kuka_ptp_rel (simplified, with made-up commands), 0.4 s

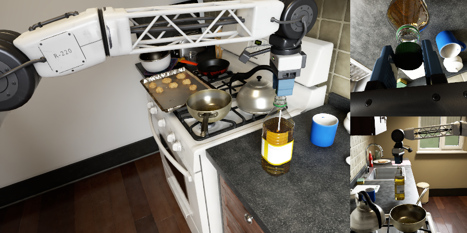R joints 5 33 7 56 0 83 -160, 1083 -97 1218, 0 0 -100, 43 90 0, 35. Camera 635 -596 1556, 22 82 -52, 93 -35 -15

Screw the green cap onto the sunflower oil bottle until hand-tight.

PTP_REL {A1 -0.01, A2 -0.09, A3 0.06, A4 0.16, A5 0.00, A6 -0.13, A7 0.00}
GRIP(25.7)
